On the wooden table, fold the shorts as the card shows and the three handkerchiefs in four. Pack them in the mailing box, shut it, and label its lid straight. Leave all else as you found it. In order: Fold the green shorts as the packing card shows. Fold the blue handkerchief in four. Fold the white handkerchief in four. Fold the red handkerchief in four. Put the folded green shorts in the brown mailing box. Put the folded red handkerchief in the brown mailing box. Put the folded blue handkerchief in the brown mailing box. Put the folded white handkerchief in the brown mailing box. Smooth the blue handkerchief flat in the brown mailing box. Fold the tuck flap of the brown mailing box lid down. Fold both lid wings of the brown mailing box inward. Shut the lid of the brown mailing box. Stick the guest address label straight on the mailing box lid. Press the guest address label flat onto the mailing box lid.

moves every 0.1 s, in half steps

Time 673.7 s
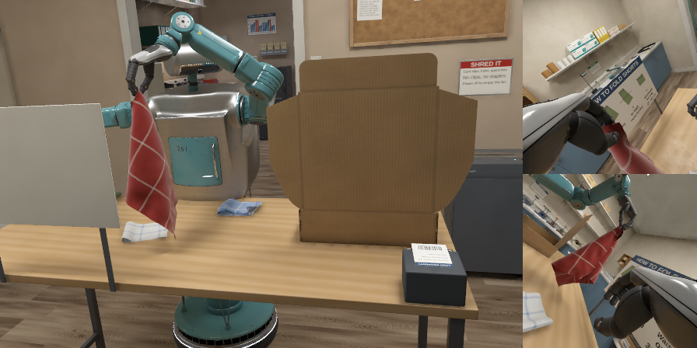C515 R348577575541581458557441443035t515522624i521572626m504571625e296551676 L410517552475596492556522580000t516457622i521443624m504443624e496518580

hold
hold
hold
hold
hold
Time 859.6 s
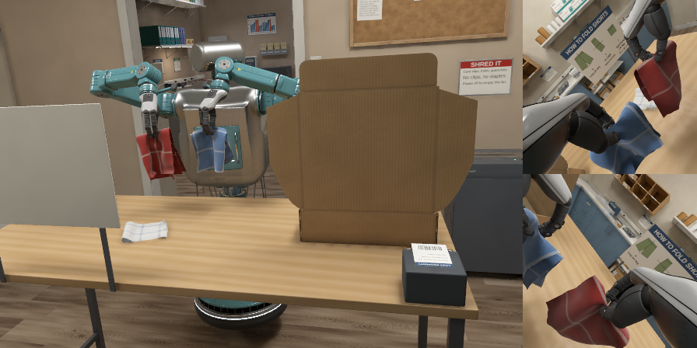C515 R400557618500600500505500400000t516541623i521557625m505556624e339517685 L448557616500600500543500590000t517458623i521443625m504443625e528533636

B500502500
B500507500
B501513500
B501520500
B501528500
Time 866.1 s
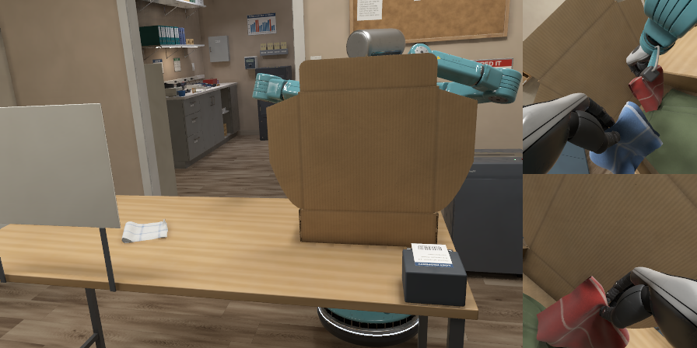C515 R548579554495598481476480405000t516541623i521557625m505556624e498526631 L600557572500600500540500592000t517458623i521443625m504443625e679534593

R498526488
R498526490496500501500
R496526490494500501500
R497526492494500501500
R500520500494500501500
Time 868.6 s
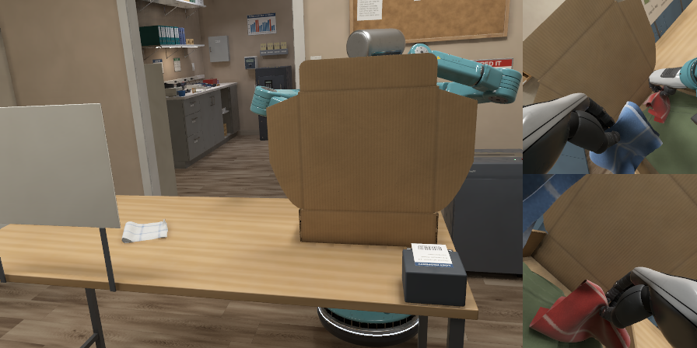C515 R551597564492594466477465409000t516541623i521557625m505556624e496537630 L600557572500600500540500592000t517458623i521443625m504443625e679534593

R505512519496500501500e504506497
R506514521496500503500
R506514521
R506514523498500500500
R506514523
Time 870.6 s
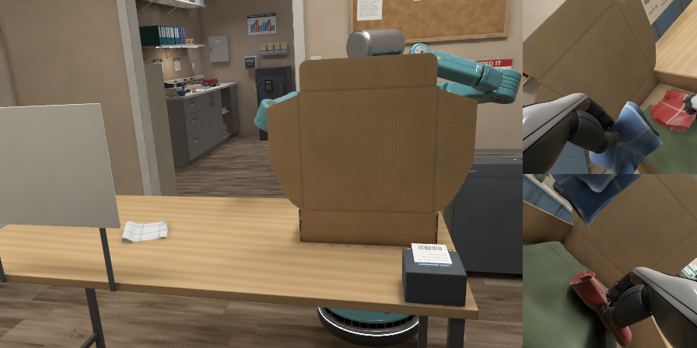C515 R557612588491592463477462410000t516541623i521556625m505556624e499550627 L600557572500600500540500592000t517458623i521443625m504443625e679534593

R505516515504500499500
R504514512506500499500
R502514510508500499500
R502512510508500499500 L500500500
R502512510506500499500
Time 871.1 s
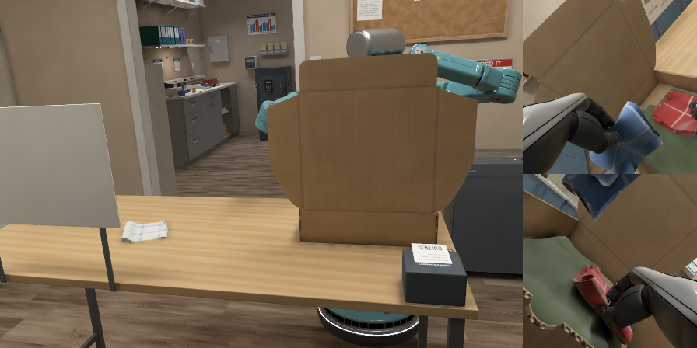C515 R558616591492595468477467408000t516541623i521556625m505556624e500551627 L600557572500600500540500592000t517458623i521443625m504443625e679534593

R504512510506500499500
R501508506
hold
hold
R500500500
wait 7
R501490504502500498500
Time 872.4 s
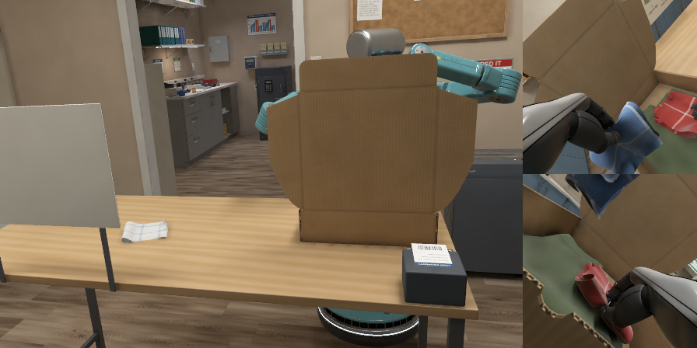C515 R558618593492595470477469408000t516541623i521556625m505556624e500552627 L600557572500600500540500592000t517458623i521443625m504443625e679533593

R501480508504500497500
R504474510504500499500
R504474510504500499500e500476498
R504474510504500499500e498478500
R504474510506500499500e496482503
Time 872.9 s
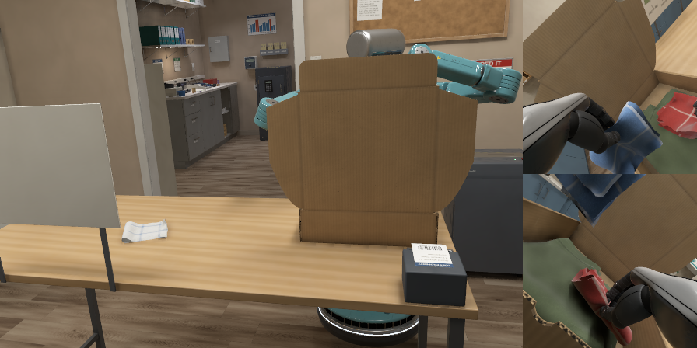C515 R559612595493596473477473407000t516541623i521556625m505556624e499548628 L600557572500600500540500592000t517458623i521443625m504443625e679533593

R502474510506500499500e496484503
R501474508504500499500e496484503
R500470502504500499500e495482505
R500466498506500499500e493474505
R499466494e491474506
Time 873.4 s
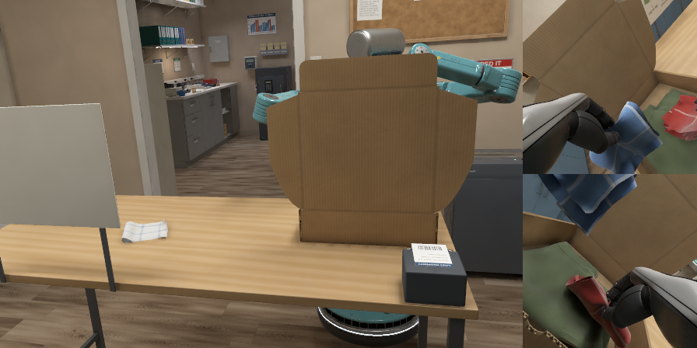C515 R559604597494597478476477406000t516541623i521556625m505556624e497543629 L600557572500600500540500592000t517458623i521443625m504443625e679534593

R499466492504500497500e491476508
R499464492504500497500
R497464494506500499500
R499464494
R499466492504500499500
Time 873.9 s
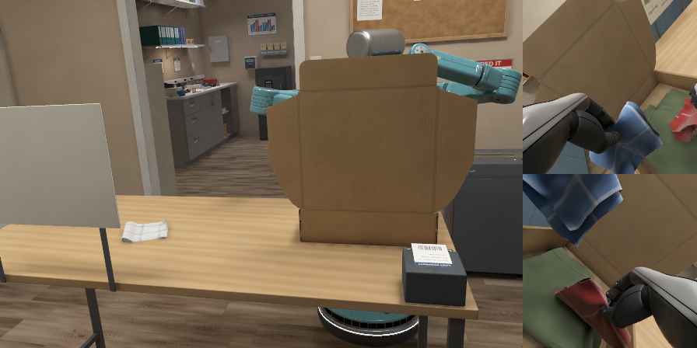C515 R559595595495598482476481405000t516541623i521556625m505556624e495537631 L600557572500600500540500592000t517458623i521443625m504443625e679534593

R495468485
R494470477
R493470473
R493472473e493478509
R493472473
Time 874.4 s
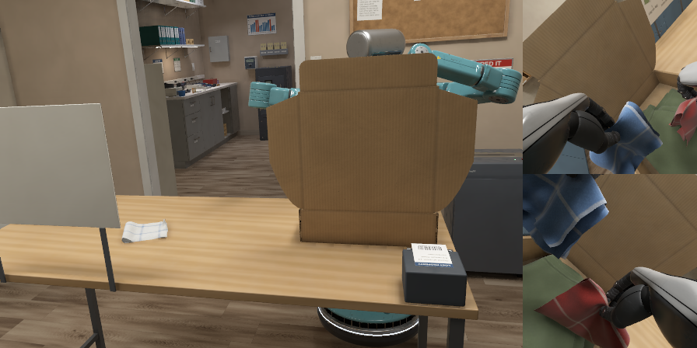C515 R557587589496598483476483404000t516541623i521556625m505556624e494532633 L600557572500600500540500592000t517458623i521443625m504443625e679534593

R493472473
R493472473
R492472473
R492470473
R493474473
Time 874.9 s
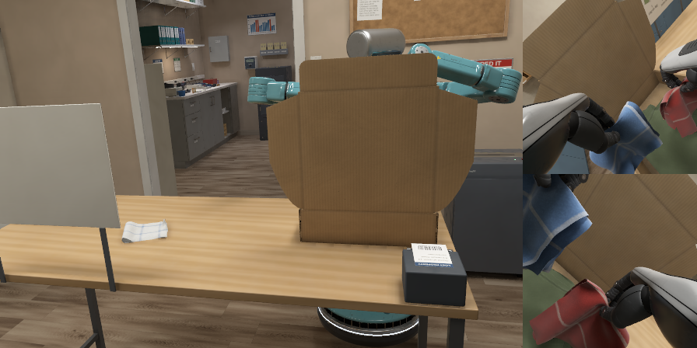C515 R555579582496598483476483404000t516541623i521556625m505556624e493528634 L600557572500600500540500592000t517458623i521443625m504443625e679533593

R493482467496500501500
R490490463494500501500
R490496461492500501500
R489496459492500501500
R489496459492500501500e504500497
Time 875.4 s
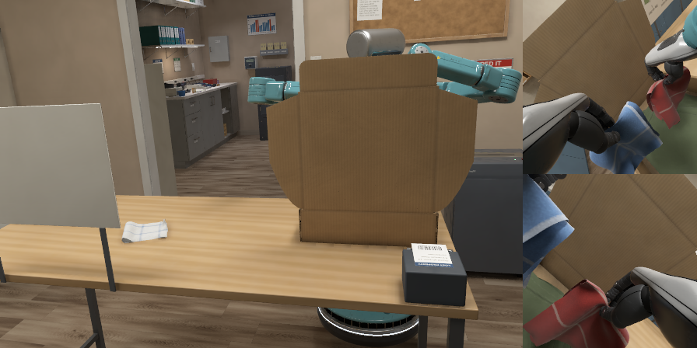C515 R553576572495598479476478405000t516541623i521556625m505556624e493529634 L600557572500600500540500592000t517458623i521443625m504443625e679533593

R490496461492500501500e504500497
R490494461492500501500e507502495
R492496461492500501500e505504495
R492496461492500501500
R490496461492500503500
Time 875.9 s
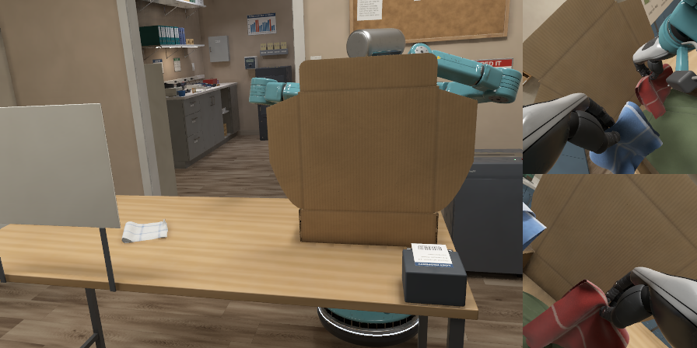C515 R550575561493596472476472407000t516541623i521556625m505556624e495529633 L600557572500600500540500592000t517458623i521443625m504443625e679533593

R490500465490500504500
R491504469490500502500
R493504471490500502500
R493504473490500502500
R493504473490500502500
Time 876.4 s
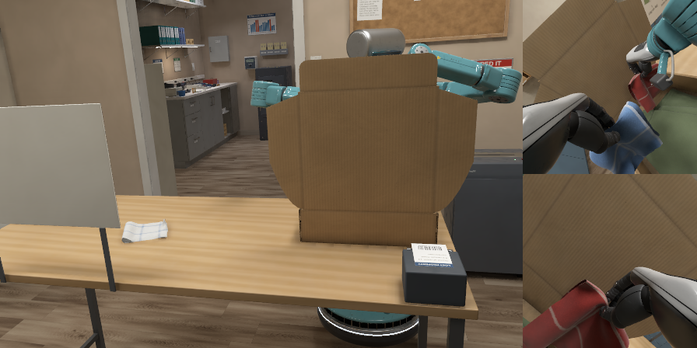C515 R548575552491593465477464410000t516541623i521556625m505556624e496532631 L600557572500600500540500592000t517458623i521443625m504443625e679533593

R493504473490500502500
R493504471490500504500e505504495
R493504473490500504500e507502495
R495502483
hold
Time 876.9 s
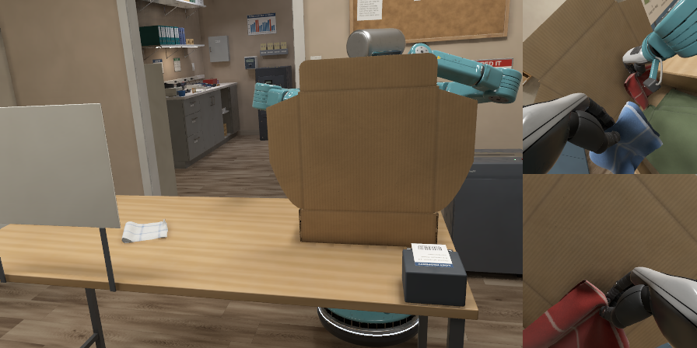C515 R546576545489590458478456413000t516541623i521556625m505556624e497534630 L600557572500600500540500592000t517458623i521443625m504443625e679533593

hold
hold
hold
hold
hold
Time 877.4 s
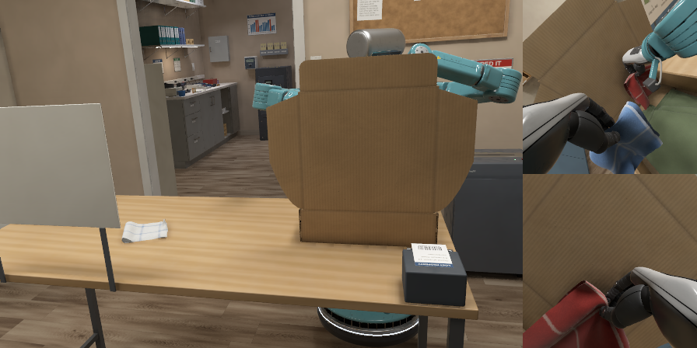C515 R546576545489590458478456413000t516541623i521556625m505556624e497534630 L600557572500600500540500592000t517458623i521443625m504443625e679533593

hold
hold
hold
hold
hold
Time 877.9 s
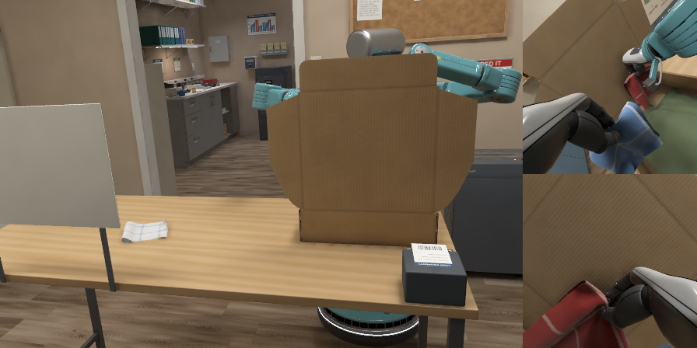C515 R546576545489590458478456413000t516541623i521556625m505556624e497534630 L600557572500600500540500592000t517458623i521443625m504443625e679533593

hold
hold
R500510500
R500522500
R500528500
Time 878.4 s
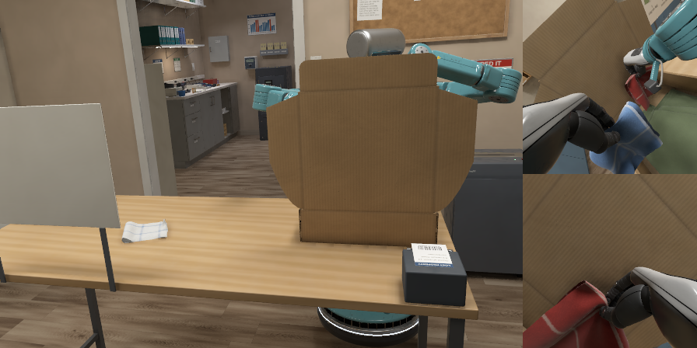C515 R546578545489590458478456413000t516541623i521556625m505556624e497535630 L600557572500600500540500592000t517458623i521443625m504443625e679533593

R500526500
R500526500
R500524502
R501518508
R502510512
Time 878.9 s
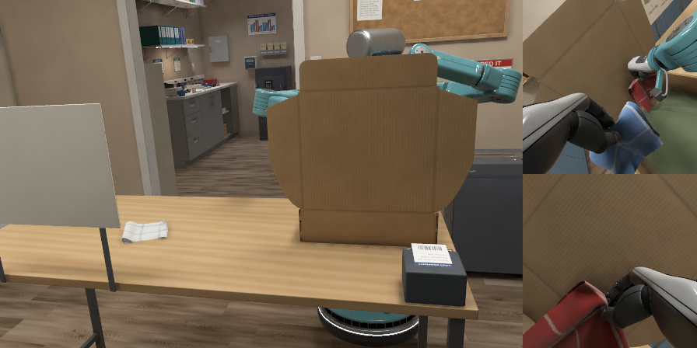C515 R547585546489590458478456413000t516541623i521556625m505556624e497539629 L600557572500600500540500592000t517458623i521443625m504443625e679533593

R505506515
R505506515
R503506516e496496503
R503508516
R505506515
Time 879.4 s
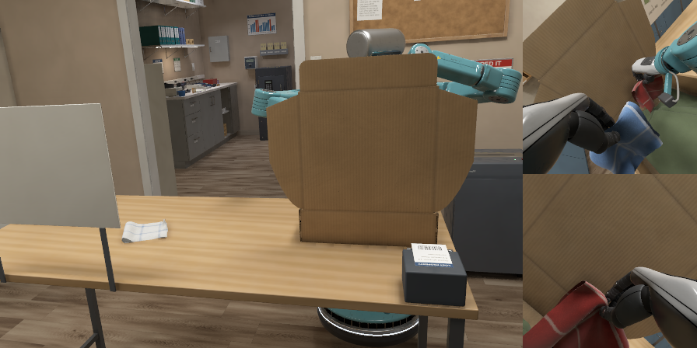C515 R547587550489590458478456413000t516541623i521556625m505556624e496539630 L600557572500600500540500592000t517458623i521443625m504443625e679533593

R505506515
R505506517
R505508517
R505508517
R503508518
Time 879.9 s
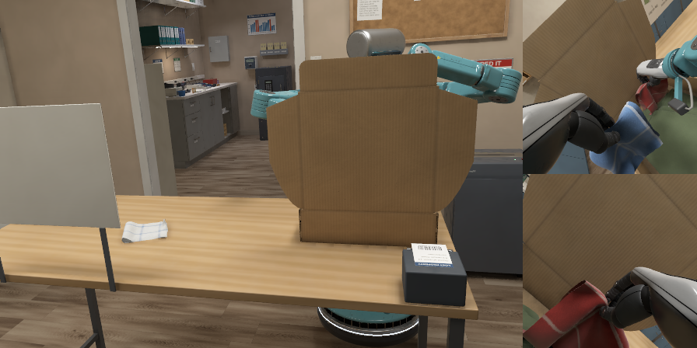C515 R549588554489590458478456413000t516541623i521556625m505556624e495540630 L600557572500600500540500592000t517458623i521443625m504443625e679533593

R505508517
R505506515
R505506515
R505508517e500498500
R505510519
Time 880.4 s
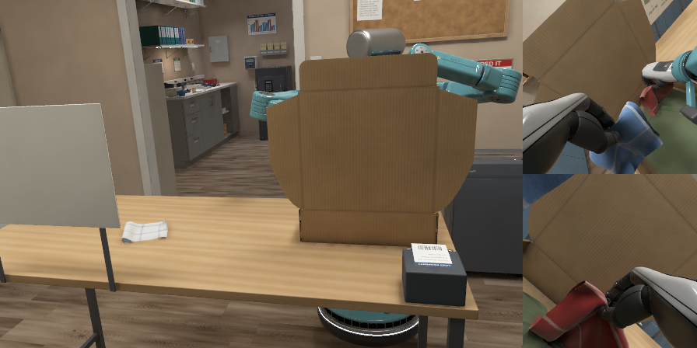C515 R550590559489590458478456413000t516541623i521556625m505556624e495541631 L600557572500600500540500592000t517458623i521443625m504443625e679533593

R506510521
R506514523
R504514524
R506516521
R506516521
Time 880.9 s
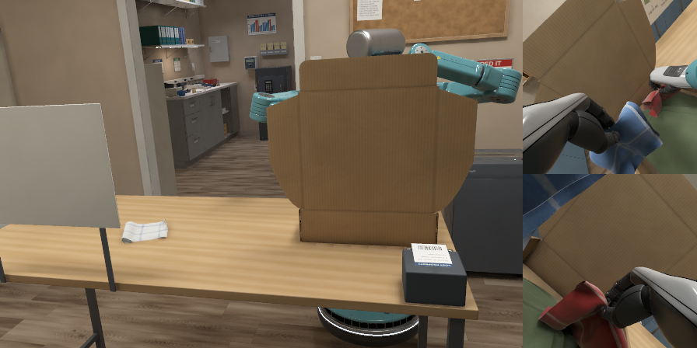C515 R551593564489590457478456413000t516541623i521556625m505556624e494543631 L600557572500600500540500592000t517458623i521443625m504443625e679533593

R506514523
R506512521
R504508513
Re504496497
hold
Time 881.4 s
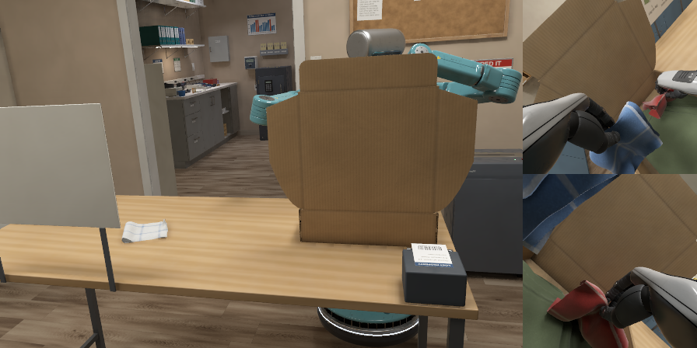C515 R552596569489590458478456413000t516541623i521556625m505556624e495545630 L600557572500600500540500592000t517458623i521443625m504443625e679534593

hold
hold
hold
R502508510
R505514517502500500500
R506518521
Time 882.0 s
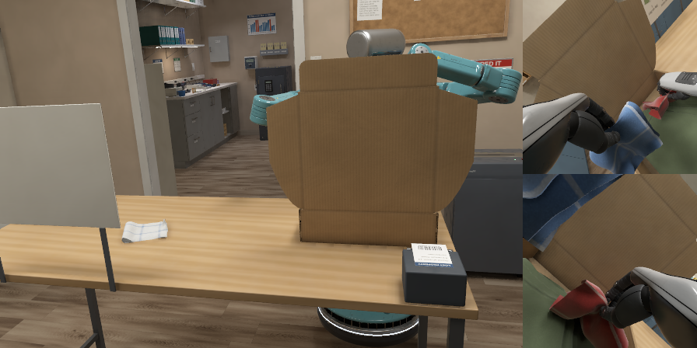C515 R553598571489590458478457413000t516541623i521556625m505556624e495545630 L600557572500600500540500592000t517458623i521443625m504443625e679534593

R506518523502500500500
R506518523502500500500
R506518521
R506518523502500500500
R506518523e504506497
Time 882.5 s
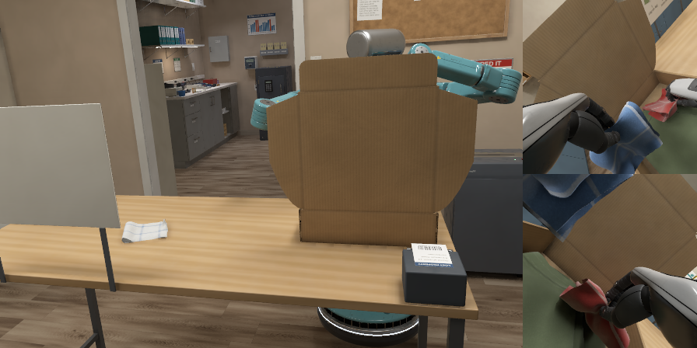C515 R554603577490591460478458412000t516541623i521556625m505556624e495549630 L600557572500600500540500592000t517458623i521443625m504443625e679534593

R506518521502500500500
R506518521
R506516521504500499500
R505514519504500499500
R505514517504500499500
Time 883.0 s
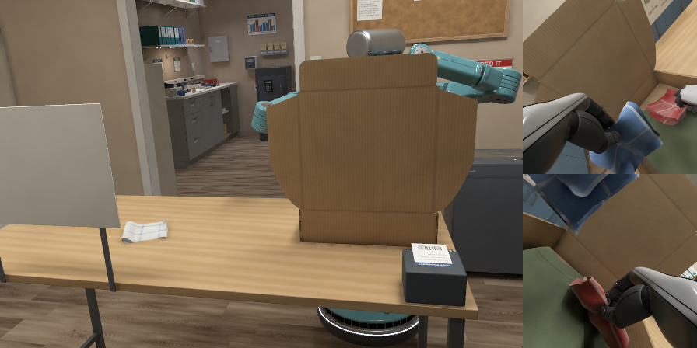C515 R556607583490592461478460411000t516541623i521556625m505556624e496551630 L600557572500600500540500592000t517458623i521443625m504443625e679534593

R505516515504500499500
R505516515504500499500
R503514518504500499500
R503514518504500497500
R505514517504500497500e504504499
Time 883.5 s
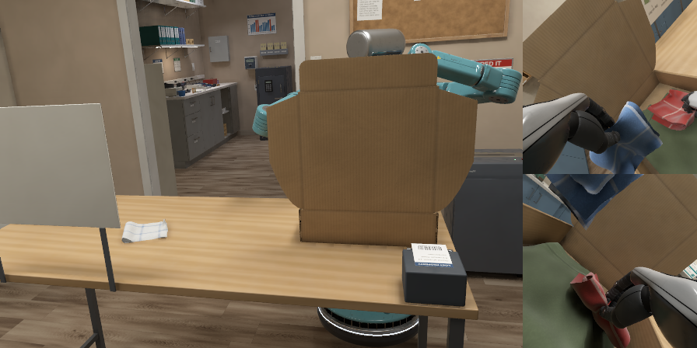C515 R557611587491593465477464410000t516541623i521556625m505556624e496554630 L600557572500600500540500592000t517458623i521443625m504443625e679534593

R505514517504500499500
R505512515504500499500
R504514513504500499500
R502512510504500499500
R502510510506500499500
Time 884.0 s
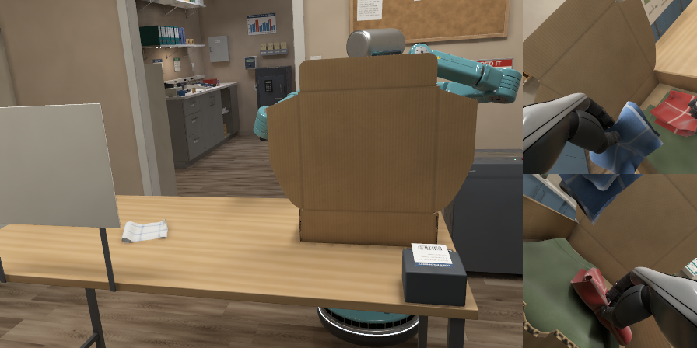C515 R558615591492594468477467409000t516541623i521556625m505556624e497556629 L600557572500600500540500592000t517458623i521443625m504443625e679533593

R504510510506500499500
R503510508504500499500
R501510508504500499500
R501510508506500499500
R501510508
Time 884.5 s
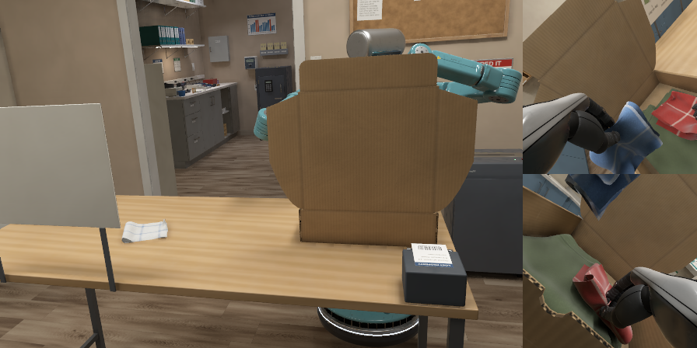C515 R558617594493596472477472407000t516541623i521556625m505556624e497558630 L600557572500600500540500592000t517458623i521443625m504443625e679533593

hold
R500502502
hold
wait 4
R500504502
R500506502
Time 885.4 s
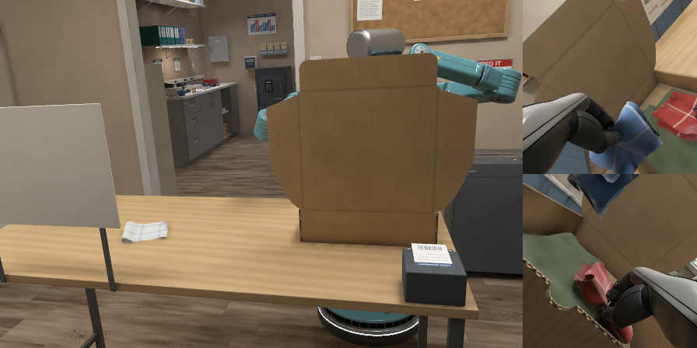C515 R558618594493596473477472407000t516541623i521556625m505556624e497558630 L600557572500600500540500592000t517458623i521443625m504443625e679533593

R500508502
R500508502t500508497m500497499
R500504498t500504499i499496499m500499500
R499500492t499497501i500501500m500502501
R498496490t499487502i500509501m499509501
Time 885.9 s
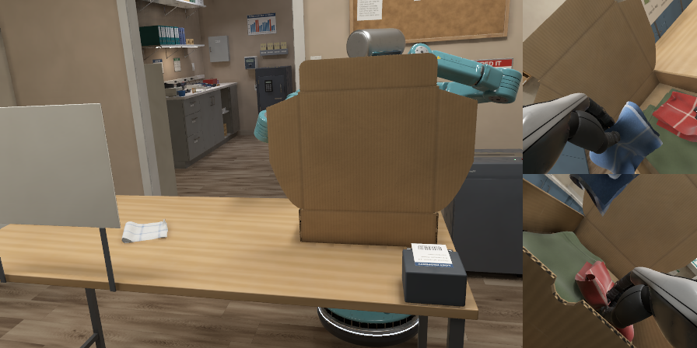C515 R558620594493596473477472407001t516541623i521556625m505557625e498559630 L600557572500600500540500592000t517458623i521443625m504443625e679533593

R497494494t499492501i500504500m499504500
R500494502t500489501i500508501m500507500e500490498
R501494508t500498500i500501500m500501500e502492498
R502492512t500494500i500506500m500506500e502496498
R502490512t500499500i500501500m500501500
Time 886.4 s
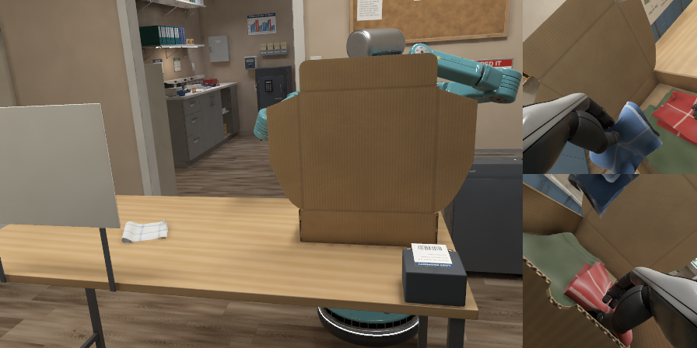C515 R558618595493596473477472407020t515529624i521564625m504564625e497558630 L600557572500600500540500592000t517458623i521443625m504443625e679533593

R501480508t500493500i500507500m500507500
R503470504t500498500i500502500m500502500
R500466502t500494500i500506500m500506500
R500466500502500500500t500499500i500501500m500501500
R500466500t500497500i500503500m500503500e496476499
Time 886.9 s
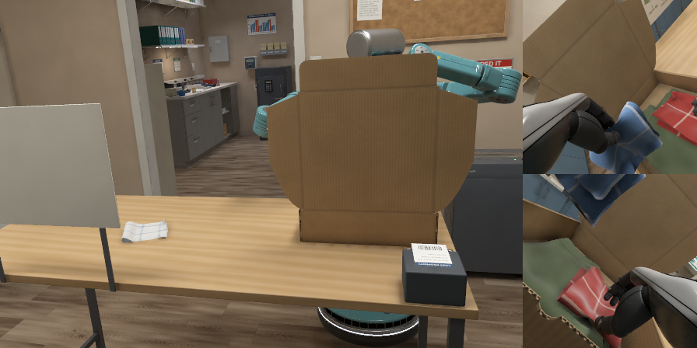C515 R559611596493596473477472407032t515523624i521571626m504571625e497554630 L600557572500600500540500592000t517458623i521443625m504443625e679533593

R500464502t500498500e496472499
R495456497502494500500e483464509
R490448491506488499500e469458521
R488444490508486499500e464454526
R488442490506484499500e464454530
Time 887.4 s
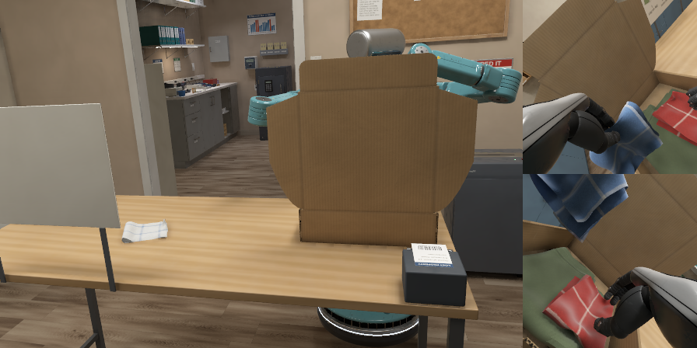C515 R557598595495597477483476404035t515522624i521572625m504572625e491545633 L600557572500600500540500592000t517458623i521443625m504443625e679533593

R490442489506484499500
R490442489508484499500
R488442488508486499500
R484444488506486499500
R468460489504486499500
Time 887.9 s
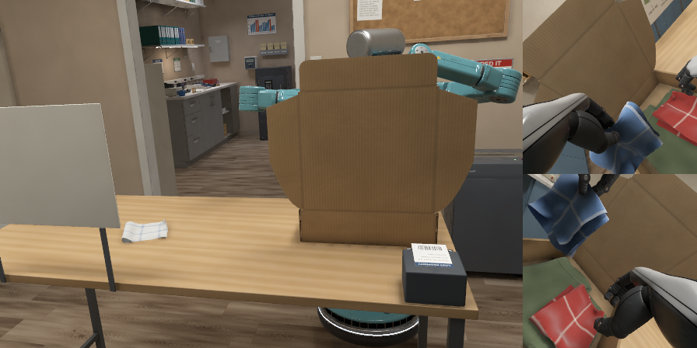C515 R554583592499598482497482402035t515522624i521572625m504572625e483535641 L600557572500600500540500592000t517458623i521443625m504443625e679533593

R448478490502486498500
R438486490500486498500e449502569
R436488490500486500500
R438486490500486500500
R438486490500486500500
